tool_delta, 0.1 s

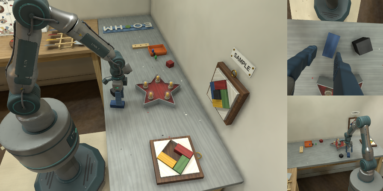R -130 764 736, 1 100 -1, 5 1 100, 52. Base. Camera 822, 0 72 70, 100 0 0

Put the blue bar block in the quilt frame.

R500499517499501503500 B500500500
